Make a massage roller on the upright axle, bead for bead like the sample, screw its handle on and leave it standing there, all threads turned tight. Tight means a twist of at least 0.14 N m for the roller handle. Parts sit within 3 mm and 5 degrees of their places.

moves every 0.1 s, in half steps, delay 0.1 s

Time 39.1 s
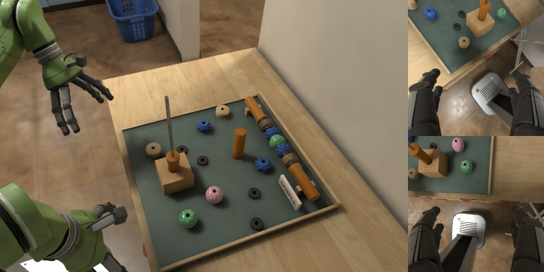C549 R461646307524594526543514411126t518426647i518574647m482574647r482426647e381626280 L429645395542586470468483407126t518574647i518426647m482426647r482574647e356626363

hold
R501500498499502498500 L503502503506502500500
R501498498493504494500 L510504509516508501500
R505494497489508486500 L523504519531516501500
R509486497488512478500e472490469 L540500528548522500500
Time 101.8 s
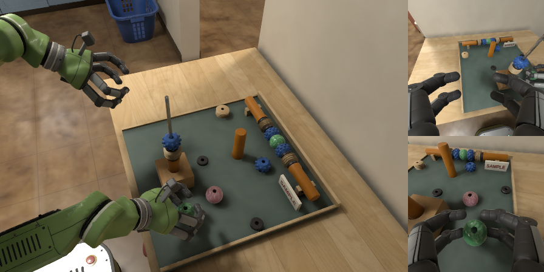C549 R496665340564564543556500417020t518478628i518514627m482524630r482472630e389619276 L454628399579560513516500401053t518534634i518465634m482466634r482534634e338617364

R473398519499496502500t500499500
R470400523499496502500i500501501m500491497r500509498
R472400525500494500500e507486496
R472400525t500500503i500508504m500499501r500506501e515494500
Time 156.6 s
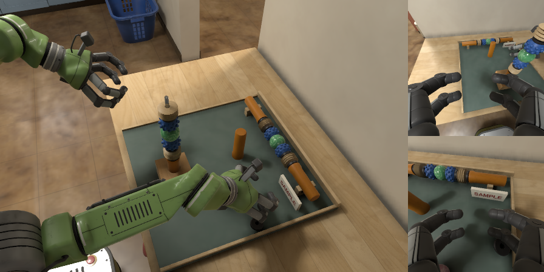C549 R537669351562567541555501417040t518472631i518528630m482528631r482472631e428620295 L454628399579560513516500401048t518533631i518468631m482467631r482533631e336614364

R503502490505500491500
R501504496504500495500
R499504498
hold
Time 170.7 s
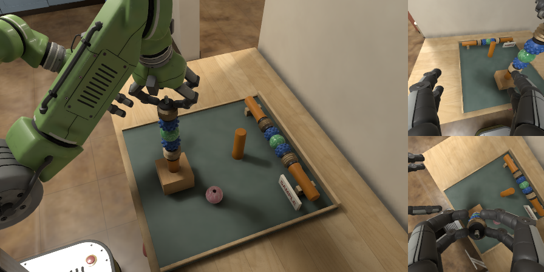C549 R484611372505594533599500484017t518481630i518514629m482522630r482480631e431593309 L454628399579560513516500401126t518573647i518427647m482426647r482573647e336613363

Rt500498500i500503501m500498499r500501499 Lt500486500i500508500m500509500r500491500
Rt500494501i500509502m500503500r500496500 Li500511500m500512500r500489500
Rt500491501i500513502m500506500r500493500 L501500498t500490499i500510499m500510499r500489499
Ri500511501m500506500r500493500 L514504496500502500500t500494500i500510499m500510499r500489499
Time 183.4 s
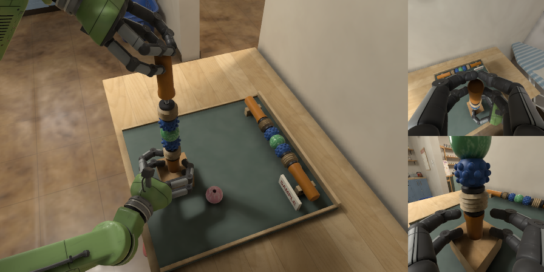C549 R485660368541514590591500458045t518469630i518531631m482531630r482469631e391630281 L486582367580560494492501400000t518510642i518495640m482480646r482520646e379596367

L498514499
L496512499
L496510501
hold
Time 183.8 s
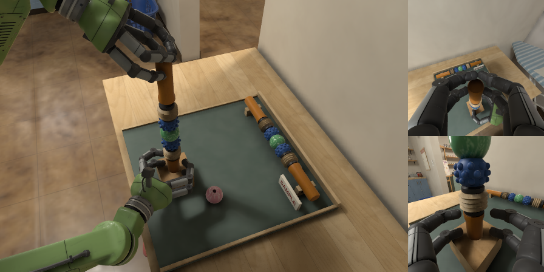C549 R485660368541514590591500458045t518469630i518531631m482531630r482469631e391630281 L485585367580560494492501400000t518510642i518495640m482480646r482520646e377598367

hold
hold
Lt500500501i500499501m500516494r500483494
Lt500508502i500490503m500507497r500493497
Lt500519504i500477506m500493500r500507500
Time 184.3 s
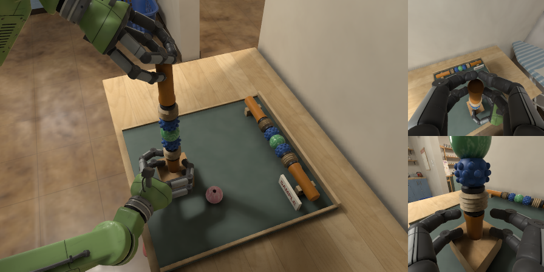C549 R485660368541514590591500458045t518469630i518531631m482531630r482469631e391630281 L486585367580560494492500400000t518510643i518495641m482480646r482520646e377598367

Lt500522504i500473506m500487501r500514501
Lt500516502i500479503m500486501r500515501
Lm500490501r500510501
Lt500503500m500496500r500504500
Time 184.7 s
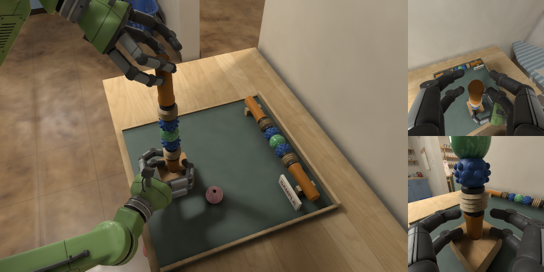C549 R485660368541514590591500458045t518469630i518531631m482531630r482469631e391630281 L485585367580560494492500400044t518531647i518471647m482470647r482531647e377598367

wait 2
Lr500499500
L498500499499498502500
L496500499500498506500
L497500497501496511500
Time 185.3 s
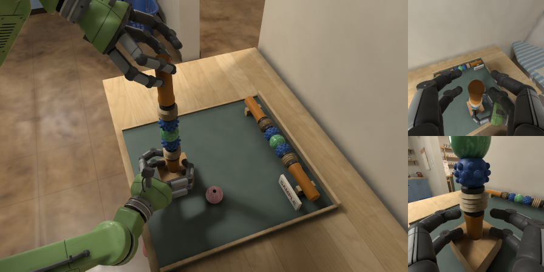C549 R485660368541514590591500458045t518469630i518531631m482531630r482469631e391630281 L486585367580560494492500400052t518534647i518466646m482466647r482534647e377598367

L497500497502494515500
L497500497500490521500
L496498499500486527500
L496492499499484531500
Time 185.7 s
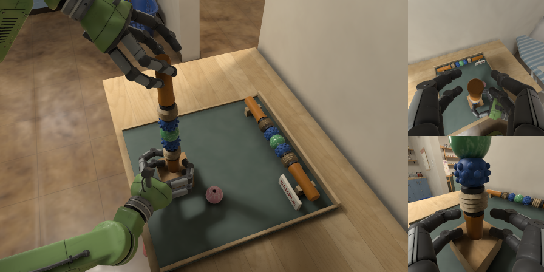C549 R485660368541514590591500458045t518469630i518531631m482531630r482469631e391630281 L485586367573568498497500400052t518534647i518466646m482466647r482534647e381593366

L494490498500484535500
L494488498498484537500
L494490500498484537500
L494498500496484534500
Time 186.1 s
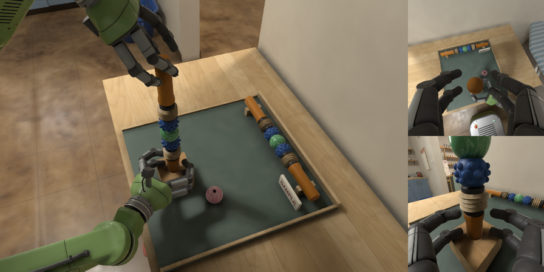C549 R485660368541514590591500458045t518469630i518531631m482531630r482469631e391630281 L484585367554584504508500400052t518534647i518466646m482466647r482534647e389580364

L496512499496486536500
L500528500494486536500
L502536501494488536500
L501540502492490535500e548456506
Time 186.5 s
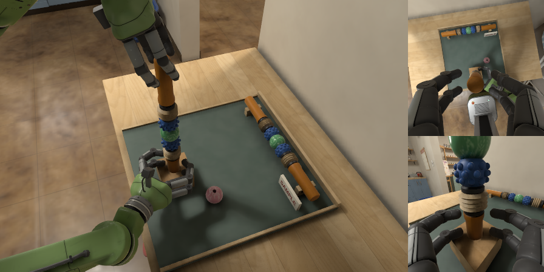C549 R485660368541514590591500458045t518469630i518531631m482531630r482469631e391630281 L483587367534594506517500401052t518534647i518466646m482466647r482534647e396566364

Re504496501 L501534502492492533500e550458508
L501526502494494527500e544466507
Re504498501 L498514501494496521500e536470506
L496504501496498513500e526482505
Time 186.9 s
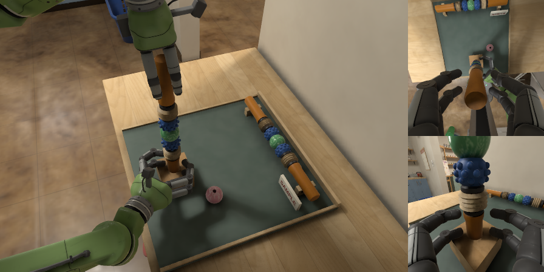C549 R485661368541514590591500458045t518469630i518531631m482531630r482469631e391629281 L484595367507600503524501403052t518534647i518466646m482466647r482534647e405557365

L496500501498500508500
L496500499
hold
hold
